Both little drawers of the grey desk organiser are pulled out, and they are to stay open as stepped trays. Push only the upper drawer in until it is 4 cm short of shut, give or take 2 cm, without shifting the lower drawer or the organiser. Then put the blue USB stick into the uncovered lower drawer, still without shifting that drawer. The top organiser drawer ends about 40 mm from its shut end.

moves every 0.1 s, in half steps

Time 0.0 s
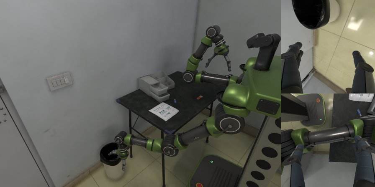C530 R628606513500600500423500563126t500425646i512574647m488574647e592631540 L447764454455588516567545440126t500575645i512426647m488426647e540693425

R503500499 L502498501
R503496499 L500494500
R503484499e500488500 L500482500e497482501
R503468499e502472501 L501466498e497466501
R503450499e502454501 L503448499e499452502
R503436499e501440503 L503434499e500446500
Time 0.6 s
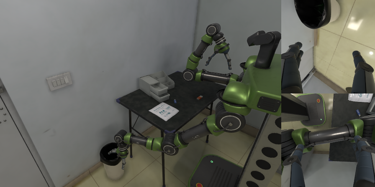C530 R628602513500600500423500563126t500425646i512574647m488574647e591627540 L447759454455588516567545441126t500575645i512426647m488426647e540689425

R502438501e501442503 L503434499e499444502
R502438501e502442501 L502436501e497444501
R502444501e502448501 L502442501e497444501
R503448499e500452500 L502446501e497444501
R503448499e500450500 L503446499e497444501
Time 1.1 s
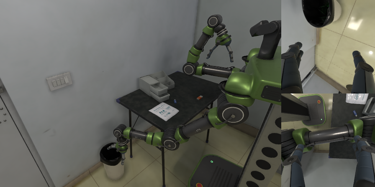C530 R627589513500600500423500563126t500425646i512574647m488574647e591615540 L447747454455588516567545441126t500575645i512426647m488426647e540679425

R503446499e500450500 L501444498e497442501
R504446500e502450501 L501444498e497442501
R504446500e502450501 L500444500e497442503
R504450500e502454501 L502448501e497444503
R503456499e502460501 L502454501e497444503
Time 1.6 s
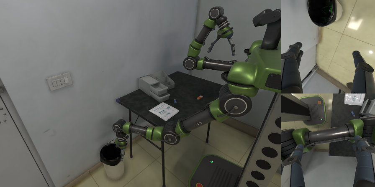C530 R628578513500600500423500563126t500425646i512574647m488574647e591604540 L447736454455588516567545441126t500575645i512426647m488426647e540668425

R503470499e502474501 L503468499e495452502
hold
hold
hold
hold
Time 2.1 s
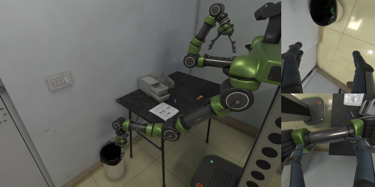C530 R628575513500600500423500563126t500425646i512574647m488574647e592600540 L447733454455588516567545441126t500575645i512426647m488426647e540662425

R502496501 L501484507501504503500t500491500i500509500m500509500
R502494501 L499472517502508505500t500488500i500512500m500512500
R504492502 L497450536502518510500t500489500i500511500m500511500
R504492502 L494434552501526512500t500489499i500511499m500511499
R504490502498502499500 L495414570501536513500t500489500i500511500m500511500
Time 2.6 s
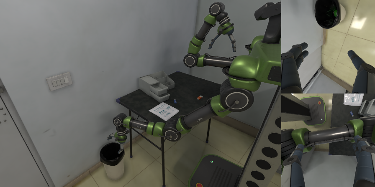C530 R628574513500600500423500563126t500425646i512574647m488574647e592599540 L446725460453585521558548435101t500560646i512442647m488442647e541663426

R504486502 L497402580502540516500t500489500i500511500m500511500
R504482502499502497500 L504394585501544518500t500488500i500512500m500512500
R505480504499502497500 L512392586500544520500t500488500i500512500m500512500
R505478504499504497500 L521392586498546519500t500489500i500512500m500512500
R505474504 L527392586496544518500t500488500i500512500m500512500
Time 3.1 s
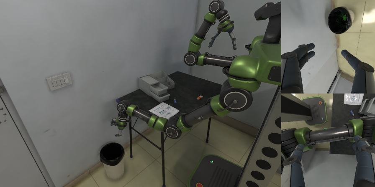C530 R628570514502600499424502565126t500425646i512574647m488574647e592597541 L447704478451580536529554421066t500543646i512459647m488459647e544663431

R505470504497504497500 L535394583496544518500t500488500i500512500m500512500
R506466507497504497500 L542396582496544518500t500488500i500512500m500512500
R506464507497504497500 L553398578494546519500t500497500i500502500m500502500
R506462507497504497500 L560400577492546518500t500489497i500509498m500509498
R507462505497504497500 L568402574491544520500t500497499i500502499m500502499
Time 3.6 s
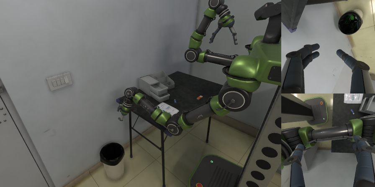C530 R628563516505600497426506567126t500425646i512574647m488574647e594591543 L457683495455575548495551414039t500528645i512472646m488472646e548663437

R507460505497506497500 L573406572492544518500t500488497i500509498m500509498
R508460506497506497500 L580412571489544519500t500501501i500501501m500501501
R508458506495506496500 L588416568489544519500t500495500i500504500m500504500
R508458506495504496500 L596420564487542518500t500504502i500498501m500498501
R507460505497504497500 L602424561487542518500
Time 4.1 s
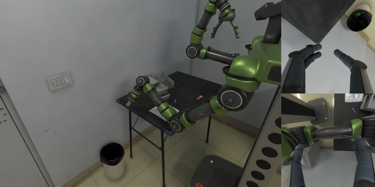C530 R630555517507600493429510569126t500425646i512574647m488574647e596585546 L474665509461574555463542417032t500525645i512475646m488475646e554664443

R507460503497504497500 L607430559486542518500
R507460503497506497500 L611436556486542518500
R510460502497506497500 L617444552484540517500
R510460502497506497500 L620450549484538517500
R510462502497504497500 L627458545482538516500
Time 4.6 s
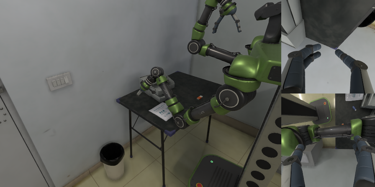C530 R631547518510599491432513572126t500425646i512574647m488574647e599578548 L497653521468576557436527428036t500527646i512474646m488474646e563665450

R508464501497504497500 L628466541482538516500
R508466501497504497500 L631474540480538515500
R507470499497504497500 L632482537478536514500
R507472499 L635488536478534514500
R507476499499502497500 L636494534477532512500
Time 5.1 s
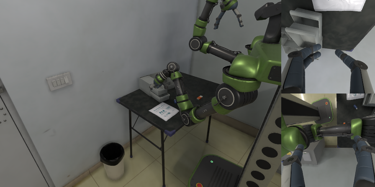C530 R633541519512599489434516573126t500425646i512574647m488574647e602573549 L525649529473581553417509444036t500527646i512474646m488474646e575666456

R507478499499502497500 L635502531477530512500
R505482498 L632508528477530512500
R503486497498502499500 L624512522477528512500
R502488496 L610514518479524513500
R502492496 L587512512483518510500
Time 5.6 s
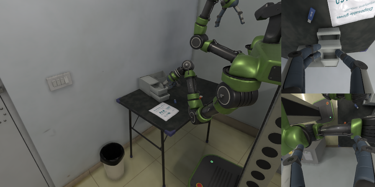C530 R633538519513598487435518574126t500425646i512574647m488574647e603570550 L550651534475586544408494461036t500527646i512474646m488474646e589667459

R502494496 L560510507489512506500
L531504503
L513502499
R499498497
hold
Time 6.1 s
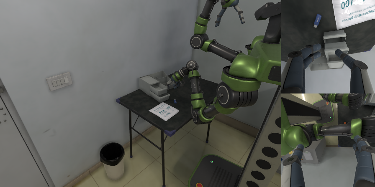C530 R633537519513598487435518574126t500425646i512574647m488574647e603569550 L556652535476587542407491465036t500527646i512474646m488474646e593667459

hold
R502498496
hold
hold
R501498492 L500498496
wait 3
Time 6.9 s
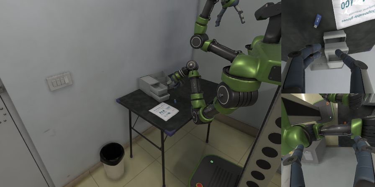C530 R634537519513598487435518574126t500425646i512574647m488574647e603569550 L556652535476587542407491465036t500527646i512474646m488474646e593667459

hold
L501504507497500501500
L503512517495500498500
L503524537491500496500
L501534551487500494500
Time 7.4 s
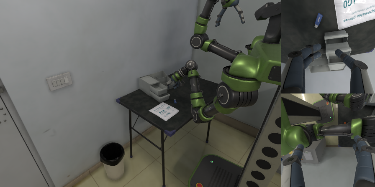C530 R634537518513598487435518574126t500425646i512574647m488574647e603569550 L556655539477589539407491465036t500527646i512474646m488474646e593666460

L495534555489500495500
L488528552493500497500
L481518544
L477512542
L472506544
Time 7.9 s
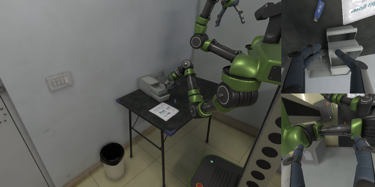C530 R634537518513598487435518574126t500425646i512574647m488574647e603569549 L553659549478591534407491466036t500527645i512474646m488474646e591661466

L467504549
L464506556
L463504558501500498500
L468502552t500501500
L475498537
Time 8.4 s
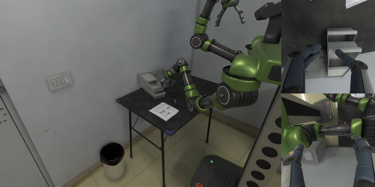C530 R634537519513598487435518574126t500425646i512574647m488574647e603569550 L546660560479592534407491465036t500527645i512474646m488474646e588653472

L484500521
hold
hold
hold
hold
R495498496496504498500t500505500i500495500m500495500 L502494496t500510500i500491500m500491500
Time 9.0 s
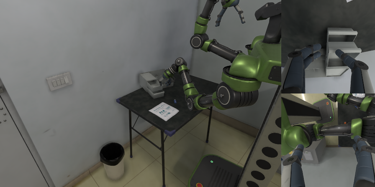C530 R634537518513598487435518574126t500425646i512574647m488574647e603569549 L545660562478591534407491465037t500528645i512474646m488474646e587651474

R488496492492506499500 L502486495t500521500i500482500m500482500
R473496488485514500500 L503480493t500533498i500475500m500475500
R459494484477518503500t500504500i500496500m500496500 L503476493t500530499i500472500m500472500
R445494482471526502500t500504500i500496500m500496500 L501476494t500523500i500477500m500477500
R432492485467530505500t500504500i500496500m500496500 L500480496i500483500m500483500
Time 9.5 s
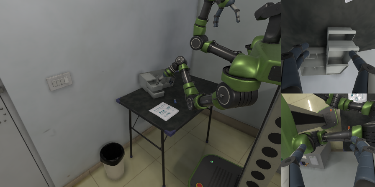C530 R626536516510596473444528578115t500433646i512565647m488565647e604572551 L545656562479591535407491465110t500567645i512439647m488439647e587650475

R423492490465534504500t500504500i500496500m500496500 L495486498i500490500m500490500
R416490498464534506500t500504500i500496500m500496500 L493492497
R411492504464534506500t500504500i500496500m500496500 L490494498503500499500
R406494511466536507500t500504500i500496500m500496500 L490496498
R401496517468538508500t500504500i500496500m500496500 L487498499503498499500
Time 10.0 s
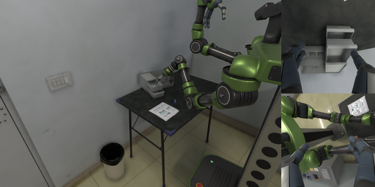C530 R608534516497586449462546580103t500439646i512559647m488559647e606579555 L544655562479591535406492465120t500570645i512432647m488432647e586650475

R395498524471540507500t500504500i500496500m500496500 L487500499503498499500
R392504535471540507500t500504500i500496500m500496500 L486498498
R389508543471540507500t500504500i500496500m500496500 L486498498503500499500
R387514553473542506500t500504500i500496500m500496500 L483498499503500497500
R385520558476542505500t500504500i500496500m500496500 L483498499
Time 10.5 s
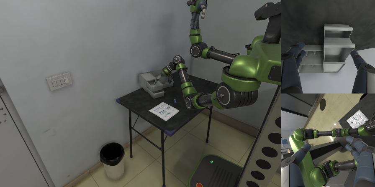C530 R585536525478574436482561577092t500445646i512554647m488554647e608588558 L540655562480591537407494465120t500570645i512432647m488432647e584649475

R386528565479542504500t500504500i500496500m500496500 L483498499503498497500
R388536571481542503500t500504500i500496500m500496500 L483498499
R392542575484540502500t500504500i500496500m500496500 L481498498503498499500
R398548577485538500500t500504500i500496500m500496500 L480498500503500499500
R402556577487538499500t500504500i500496500m500496500 L483498499505500498500
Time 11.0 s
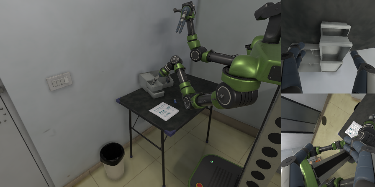C530 R562543540459565436502571570080t500451646i512548647m488548647e609596559 L537655563481590538407495464120t500570645i512432647m488432647e582649475

R407564577490536498500t500504500i500496500m500496500 L483498499
R411570577493536497500t500504500i500496500m500496500 L485498500
R417576575493534497500t500504500i500495500m500495500 L483498499503498499500
R423582575493532495500t500504500i500495500m500495500 L485498500503498497500
R426588572496530494500t500504500i500495500m500495500 L486498498
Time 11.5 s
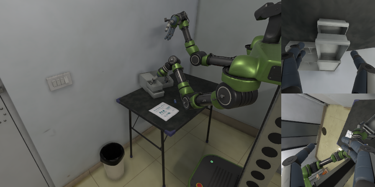C530 R544559557446562443520575563068t500457646i512542647m488542647e610605559 L533655563482590540407498463120t500570645i512432647m488432647e580649475

R431594572498528490500t500505500i500495500m500495500 L487498499
R434598569500528489500t500505500i500495500m500495500 L487498499503500499500
R440604565500526489500t500505500i500495500m500495500 L490498498
R446608562501526487500t500505500i500495500m500495500 L490498498503500499500
R450614559501524487500t500505500i500495500m500495500 L493498497
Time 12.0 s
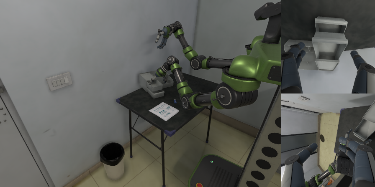C530 R531580572442566453537573557054t500464646i512535647m488535647e611613558 L531655563483589541407499463120t500570645i512432647m488432647e578648475

R456616555504522486500t500505500i500495500m500495500 L495498498
R460620550504520486500t500505500i500495500m500495500
R465624546505518485500t500506500i500494500m500494500 L499498497
R469628541505516483500t500506500i500494500m500494500 L499502497
R470630537507516484500t500506500i500494500m500494500 L499506497
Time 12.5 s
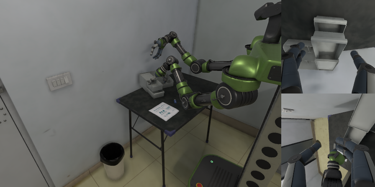C530 R523606583444573462552567552039t500472646i512527647m488527647e611620556 L530655564483589542407499463120t500570645i512432647m488432647e578648475

R477630531507514484500t500506500i500494500m500494500 L499514497
R482632527508512482500t500506500i500494500m500494500 L500518496
R488634523506510481500t500506500i500494500m500494500 L502524496
R490634517506510481500t500506500i500494500m500494500 L501526498
R496628514508508482500t500506500i500494500m500494500 L501528498
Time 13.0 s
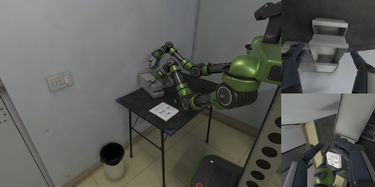C530 R519634589451582469564558550021t500480646i512519647m488519647e612627553 L530660564483589542407499463120t500570645i512432647m488432647e578650473

R499616508507506484500t500506500i500494500m500494500 L501526498
R500588504506502487500t500506500i500494500m500494500 L502522496
R502560501504502491500t500506500i500494500m500494500 L502514496
R503532499t500506500i500494500m500494500
Rt500506500i500494500m500494500 L499502497
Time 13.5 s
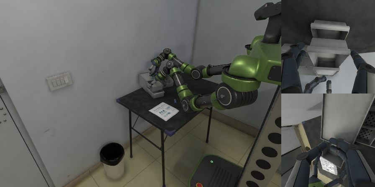C530 R520650590457586473570551551004t500489646i512511647m488511647e612631551 L530664563483589542407499463120t500570645i512432647m488432647e579652472

Rt500506499i500494499m500494499
Rt500502499i500498499m500498499
Rt500508496i500494497m500494497
Rt500515493i500488495m500488495
Rt500522487i500483491m500483491
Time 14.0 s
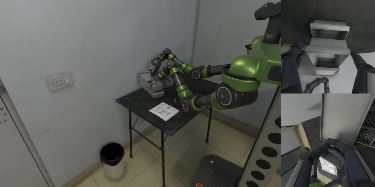C530 R520650590457586473570551551000t500498643i512504645m488504645e612632551 L530664563483589542407499463120t500570645i512432647m488432647e579652472

Rt500518490i500485493m500485493
R499496497t500510494i500491496m500491496
Rt500503499i500496499m500496499
Rt500497502i500502501m500502501
Rt500497501
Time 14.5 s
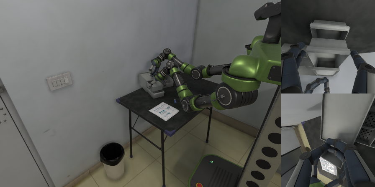C530 R519650590457586473570551551000t500497644i512504646m488504646e612631551 L530664563483589542407499463120t500570645i512432647m488432647e579652472

hold
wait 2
L500498500t500495500i500504500m500504500
hold
Rt500501500i500499500m500499500 L499498502t500495500i500504500m500504500
L499498502t500495500i500504500m500504500
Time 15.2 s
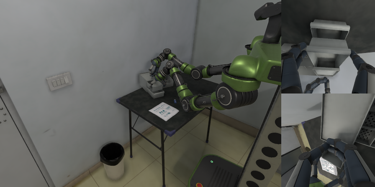C530 R519650590457586473570551551000t500496644i512505646m488505646e612631551 L530664564483589542407499463110t500564646i512437647m488437647e579651472

L499498502t500495500
Lt500495500i500503500m500503500
Rt500501500 Lt500495500i500503500m500503500
Lt500495500i500504500m500503500
Lt500501500m500504500
Lt500502500i500504500
Li500499500m500504500
Lm500504500
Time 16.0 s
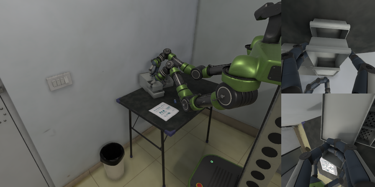C530 R519650590457586473570551551000t500496644i512505646m488505646e612631551 L530664564483589542407499463100t500560646i512442647m488444647e579651472

L501498494m500499500
L505498489500498500500t500495500i500503500m500502500
L508498482500496500500t500490501i500507501m500505501
L513498475500492500500t500487501i500510501m500509501
L517498471500490500500t500489501m500509501
L521498463500490500500t500489501i500510501m500511501
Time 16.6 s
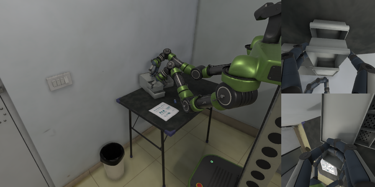C530 R519650590457586473570551551000t500496644i512505646m488505646e612631551 L532664561481589541408499460096t500556646i512443647m488443647e580653471

L523498462500490500500
L525498459500488500500
L525498459500488500500
L524498460500488500500
L521498463500490500500
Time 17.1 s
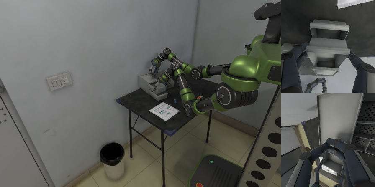C530 R519650590457586473570551551000t500496644i512505646m488505646e612631551 L536664554478589540412499453095t500556646i512443647m488444647e583658468

L518498469500490500500
L513498475500492500500
L511498481
hold
hold
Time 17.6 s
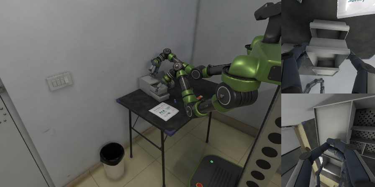C530 R519650590457586473570551551000t500496644i512505646m488505646e612631551 L539664549476589539414499448095t500556646i512443647m488444647e585660466

hold
hold
R500502496 L500498496
R499508493 L501498494
R496518489 L501498492
R494522489 L501498492
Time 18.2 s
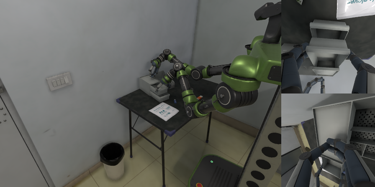C530 R519651589457586473570551551000t500496644i512505646m488505646e612632551 L539664549476589538414499448095t500556646i512443647m488444647e585660465

R494522489
R496518489
R497512492 L500498496
hold
hold
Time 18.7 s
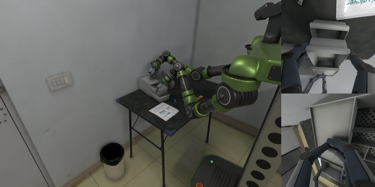C530 R518655588457586473570551551000t500496644i512505646m488505646e612633550 L539664548476589538414499448095t500556646i512443647m488444647e585661465

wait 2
R502500496
R502506496
R502512496
R502516496
R502516496
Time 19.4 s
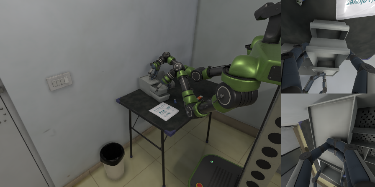C530 R518657588457586473570551551000t500496644i512505646m488505646e612634549 L539664548476589538414499448095t500556646i512443647m488444647e585661465

R502516496
R502516496
R500516496
hold
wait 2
Rt500501499 L501498498
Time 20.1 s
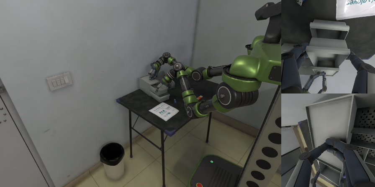C530 R518658589457586473569551551000t500494644i512502645m488501644e612634549 L539664548476589538414499448095t500556646i512444647m488444647e585661465

hold
R498512495
hold
R498512495m500503502
hold
Rm500504502 L497498501
R498514495t500501500 L495498507
L489498515
L482498525
L476498533
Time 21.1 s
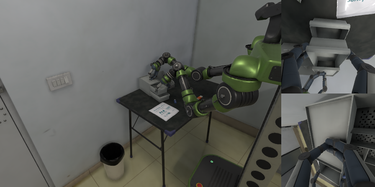C530 R518658589456586474569551551000t500494644i512502645m488501644e612634549 L538664550476589538415499448095t500556646i512444647m488444647e584659466

L474498539
Ri500503501m500505502 L473498541
L473498541
Rt500501499 L474498539
L478498534
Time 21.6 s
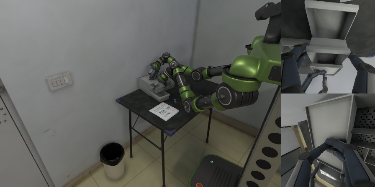C530 R518658589456586474569551551000t500494644i512502644m488501644e612634549 L533664558476589538415499448095t500556646i512444647m488444647e581653472

R501514492 L482498527
L487498518
Rt500501500 L492498512
R501514494
hold
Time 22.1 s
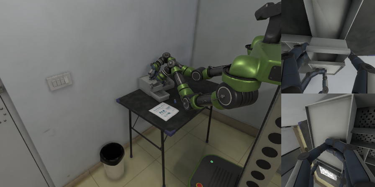C530 R518658589456586474569551551000t500493644i512501644m488501643e612634549 L531664562476589538415499448095t500556646i512444647m488444647e580649474

Rt500501500m500506503
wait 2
Rt500500499 Lt500494500i500505500m500505500
Lt500501500i500500501m500500501
Lt500501500i500498500m500498500
Rm500507503 Lt500502500i500497500m500497500
Lt500503500i500496500m500496500
Lt500504500
Rm500507503 Lt500504500i500499500
Li500499499
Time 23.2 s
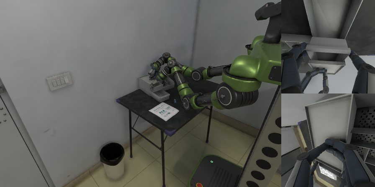C530 R518658589456586474569551551000t500493643i512501644m488500643e612634549 L531664563476589538414499448106t500563645i512439647m488439647e580649474

R499508493 L499496497m500499499
R499498493 L500490496t500501500
R501486494 L501480494i500499500
R503468497 L505468489m500499500
R509454500 L508460486
R514444504t500504499i500498499m500499499 L513458482
